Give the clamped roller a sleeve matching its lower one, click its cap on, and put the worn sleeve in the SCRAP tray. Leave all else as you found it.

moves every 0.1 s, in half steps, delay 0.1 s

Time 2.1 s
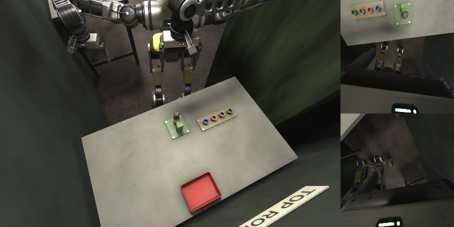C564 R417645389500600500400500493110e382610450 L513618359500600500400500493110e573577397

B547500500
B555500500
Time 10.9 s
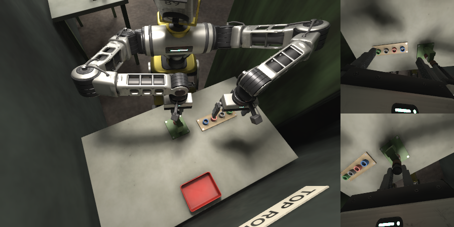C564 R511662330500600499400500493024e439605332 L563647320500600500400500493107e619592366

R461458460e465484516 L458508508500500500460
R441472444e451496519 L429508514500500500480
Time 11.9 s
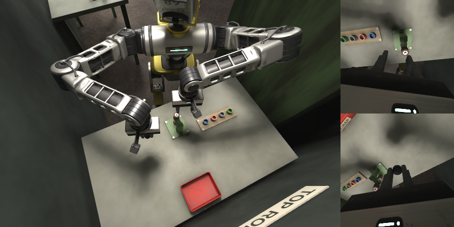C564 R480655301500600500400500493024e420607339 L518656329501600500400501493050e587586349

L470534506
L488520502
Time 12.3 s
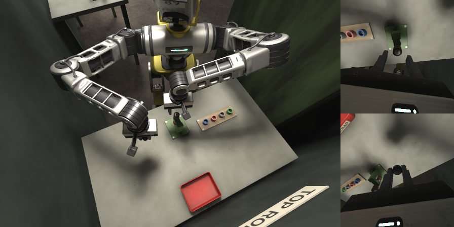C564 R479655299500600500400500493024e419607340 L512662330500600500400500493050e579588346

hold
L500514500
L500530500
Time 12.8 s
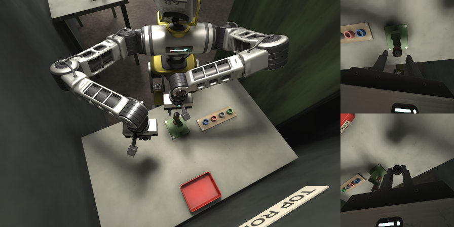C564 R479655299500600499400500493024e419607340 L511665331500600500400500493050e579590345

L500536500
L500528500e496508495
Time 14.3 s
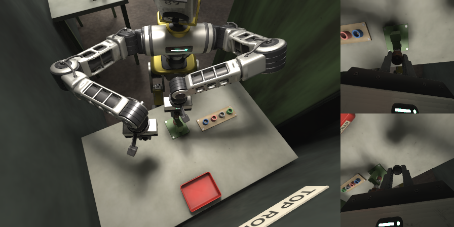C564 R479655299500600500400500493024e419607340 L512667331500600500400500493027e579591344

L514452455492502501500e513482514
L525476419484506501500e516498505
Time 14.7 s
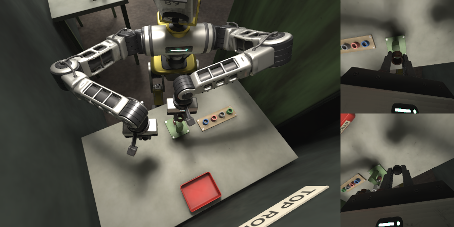C564 R479655299500600499400500493024e419607340 L516659318499600492400499496027e582588346

L535518393478506499500
L533524393478506499500
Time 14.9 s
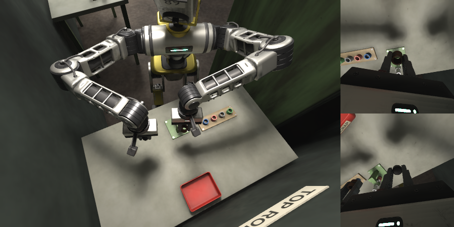C564 R479655299500600499400500493024e419607340 L520660307499599485400499498027e583590345

L534528395479506501500
L533530398480506503500
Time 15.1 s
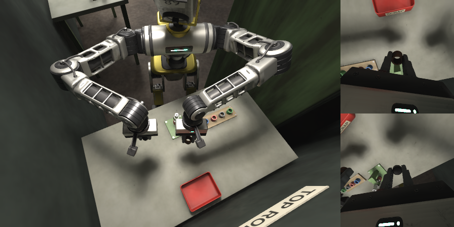C564 R479655299500600499400500493024e419607340 L523663295499598478400499500027e584593344

L535530397481504500500
L533530398481504500500e490534484
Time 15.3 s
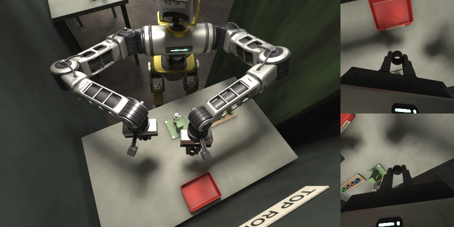C564 R479655299500600499400500493024e419607340 L527666284498596471400499502027e585597342

L531530399481506500500e488536485
L531530399481506500500e488544483
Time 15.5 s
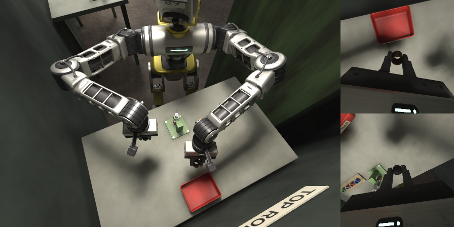C564 R479655299500600499400500493024e419607340 L531670273498594465400499504027e584601340

L529536406481506500500e486548484
L525540418481506500500
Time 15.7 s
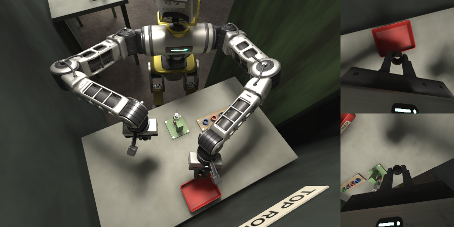C564 R479654299500600499400500493024e419607340 L535673262497591459400500506027e583606338

L518538441485504501500
L509530463490502501500
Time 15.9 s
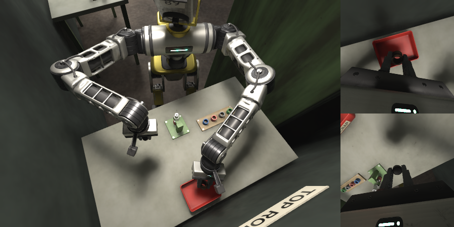C564 R479655299500600499400500493024e419607340 L538677253496588453400500508027e581612337

L500516483
hold
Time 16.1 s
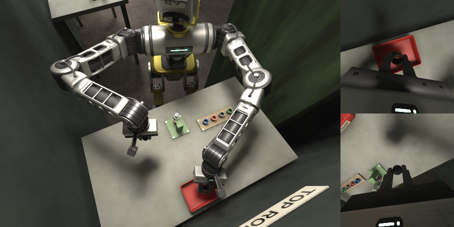C564 R479655299500600500400500493024e419607340 L538680250496587451400500509027e580615336

L500500500
hold
L500504500
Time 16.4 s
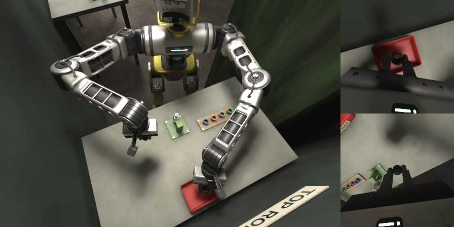C564 R479655299500600499400500493024e419607340 L538681250496587451400500509027e580616336

L498520501
L498538501
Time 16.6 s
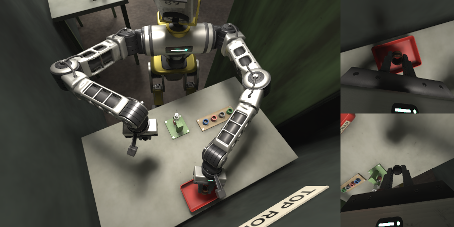C564 R479655299500600499400500493024e419607340 L538681250496587451400500509027e580616336

L500554500
L500562500
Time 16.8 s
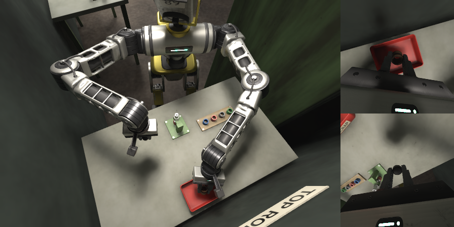C564 R479655299500600499400500493024e419607340 L538685250496587451400500509027e579618335

L500554500
L500540500498500501514
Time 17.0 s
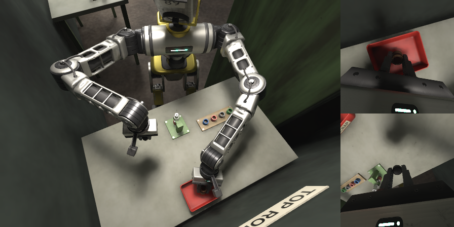C564 R479655299500600499400500493024e419607340 L538692250496587451400500509027e578622335

L500520500
hold
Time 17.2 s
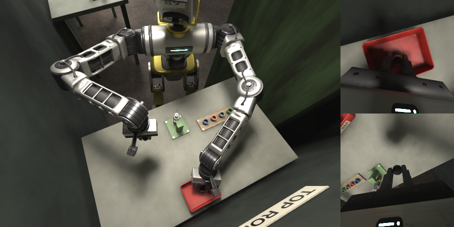C564 R479655299500600499400500493024e419607340 L538696250495587450400500509033e578625334

L500500500
hold
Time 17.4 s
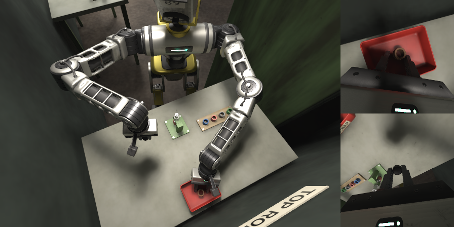C564 R479655299500600499400500493024e419607340 L538697250495586450400500509041e578625334

hold
L500478500
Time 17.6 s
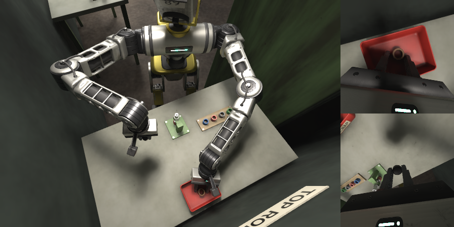C564 R479655299500600499400500493024e419607340 L538697250495586450400500509041e578625334

L501454502
L502426506
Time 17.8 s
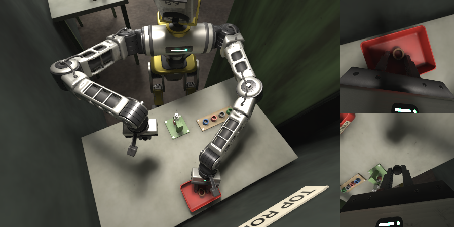C564 R479655299500600500400500493024e419607340 L538696250495586450400500509041e578624335

L503414516502500499500
L514434548510498499500
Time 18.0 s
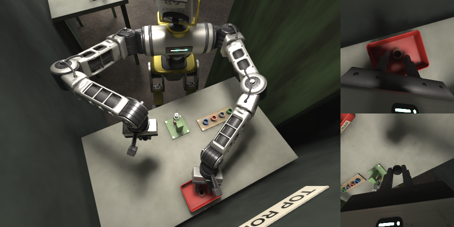C564 R479655299500600500400500493024e419607340 L538688251495586450400500509041e580619335

L523466581519496500500e550444523
L530490600522494501500
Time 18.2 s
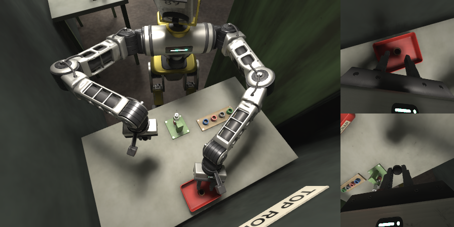C564 R479655299500600500400500493024e419607340 L540680255496588453400500508041e584613337

L531502608523492500500
L531508610523492499500
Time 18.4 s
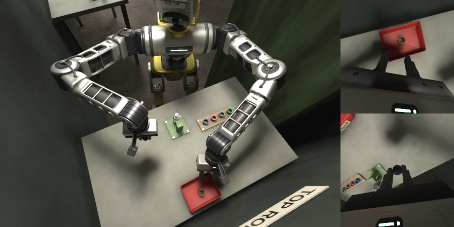C564 R479655299500600500400500493024e419608340 L543678266497591459400499506041e590607340

L532508612523494499500
L532508612523494500500
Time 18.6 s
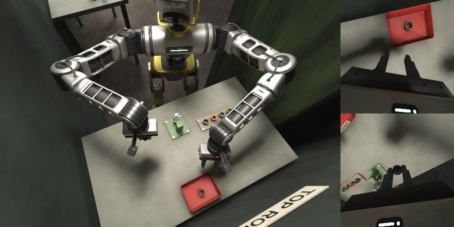C564 R479655299500600500400500493024e419607340 L546679278498594467400499503041e597604343

L532506612523494500500e548480534
L530506612525494500500
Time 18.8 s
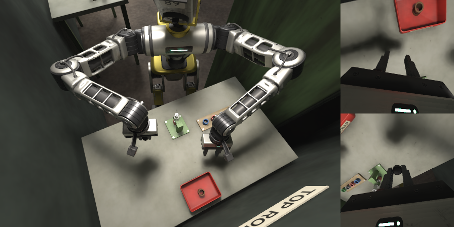C564 R479655299500600500400500493024e419607340 L549679290499597474400499501041e603602347

L530506612525492500500
L531508610525492500500
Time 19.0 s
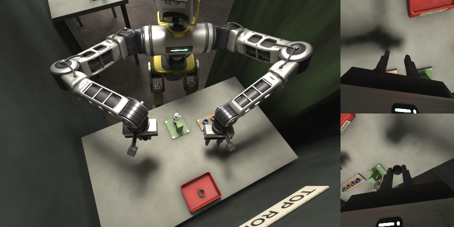C564 R479655299500600500400500493024e419607340 L553680302499599483400499499041e608600351

L531508608525494500500e540496535
L528514600518496498500
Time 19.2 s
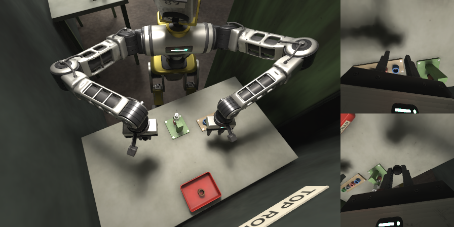C564 R479655299500600500400500493024e419607340 L556680314499600492400499495041e613600355

L525518591508496499500e542514536
L520520569504498501500e539530529
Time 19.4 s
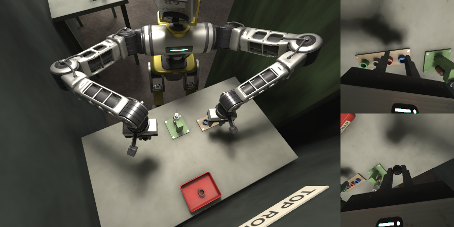C564 R479655299500600500400500493024e419607340 L559681325500600498400500494041e617599359

R500498500 L513516544e527524518
L505508521
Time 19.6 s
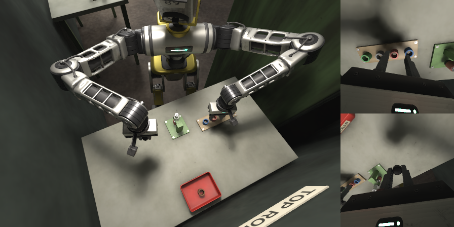C564 R479655299500600500400500493024e419607340 L561684334500600500400500493041e622602363

hold
hold
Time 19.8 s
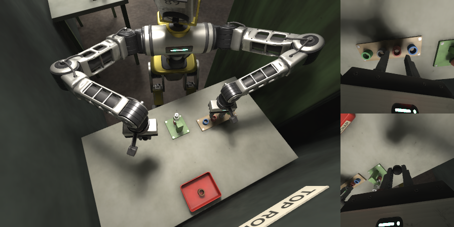C564 R479654299500600500400500493024e419607340 L562685336500600500400500493041e624604364

hold
L500516500
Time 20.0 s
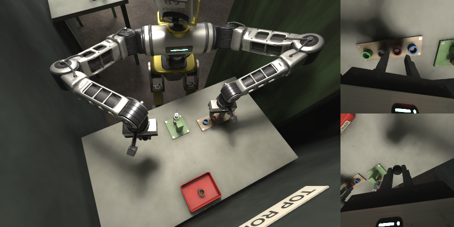C564 R479654299500600499400500493024e419607340 L562685336500600500400500493041e624604364

L501530502
L501538502e501526489
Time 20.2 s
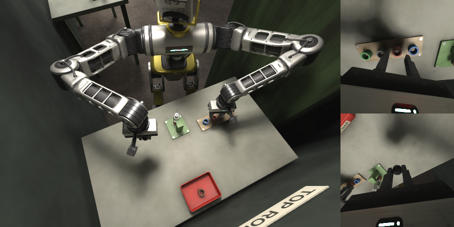C564 R479654299500600499400500493024e419607340 L562687336500600500400500493041e624604364

L501542502e502536489
L501538502e501532491
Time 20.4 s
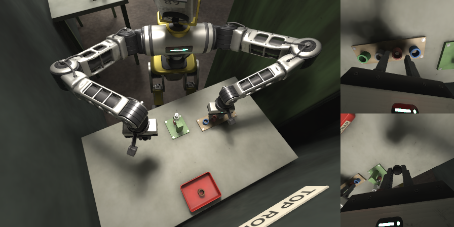C564 R479654299500600499400500493024e419607340 L562691337500600501400500493041e623607362

L501528502
L500514500
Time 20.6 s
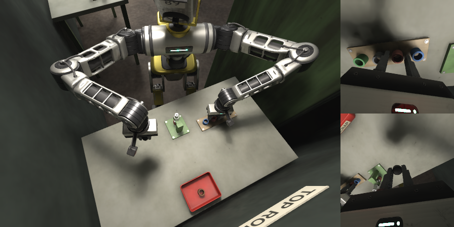C564 R479655299500600500400500493024e419607340 L562695337500600501400500493041e624611361

L500504500
hold
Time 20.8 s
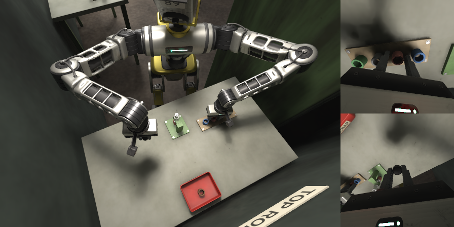C564 R479654299500600500400500493024e419607340 L562696337500600500400500493041e624612361

L498500501500500500497
L500500500500500500496
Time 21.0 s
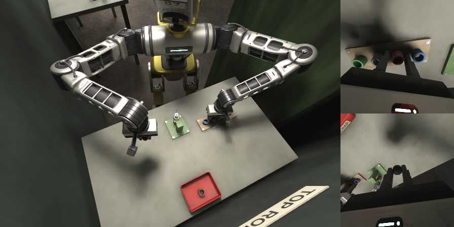C564 R479654299500600499400500493024e419607340 L562696337500600500400500493041e624612361

L500500500
L500500500500500500497
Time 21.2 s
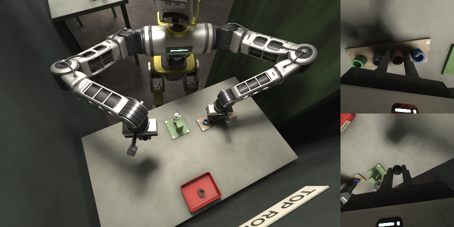C564 R479654299500600499400500493024e419607340 L562696337500600500400500493037e624612361

hold
L500500500500500500497
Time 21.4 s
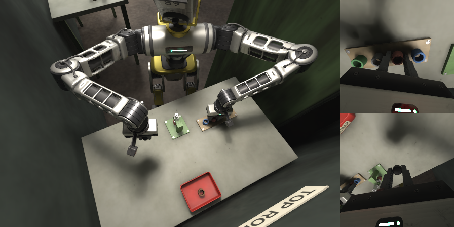C564 R479654299500600499400500493024e419607340 L562696337500600500400500493034e624612361

hold
L500500500500500500497
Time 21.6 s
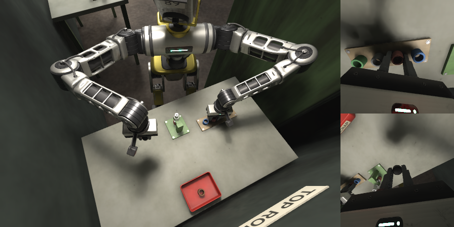C564 R479654299500600499400500493024e419607340 L562696337500600500400500493031e624612361

hold
L500500500500500500497
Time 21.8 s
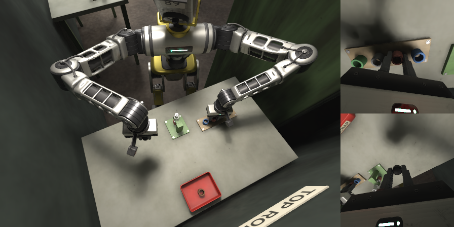C564 R479654299500600500400500493024e419607340 L562696337500600500400500493028e624612361

hold
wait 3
L500480500500500500496
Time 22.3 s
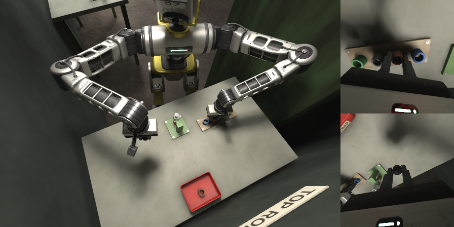C564 R479654299500600500400500493024e419607340 L562696337500600500400500493028e624612361

L497460499500500500509
R500500500 L489440498
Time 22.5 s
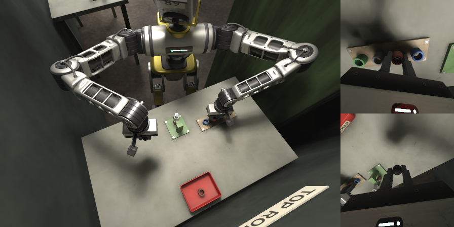C564 R479655299500600500400500493024e419607340 L562693337500600500400500493028e624611361

L476428498
L454428495500500500509
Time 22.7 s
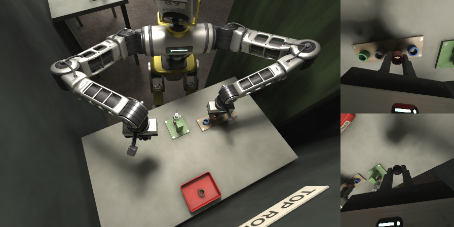C564 R479654299500600500400500493024e419607340 L560686337500600500400500493028e624608362

L434432491e448454467
L423434491e436452463
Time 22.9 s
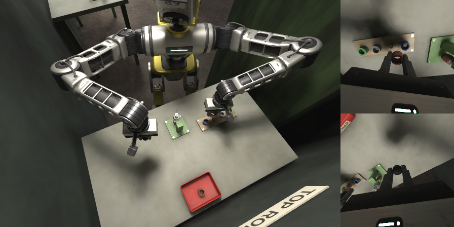C564 R479654299500600499400500493024e419607340 L555678336500600500400500493028e621604361

L421434491500500500500e436456467
L421438491e433462470
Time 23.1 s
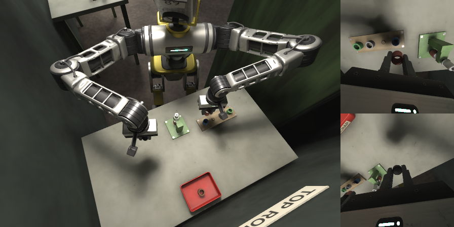C564 R479655299500600499400500493024e419607340 L546671335500600500400500493028e614599357

L418446488
L411460488
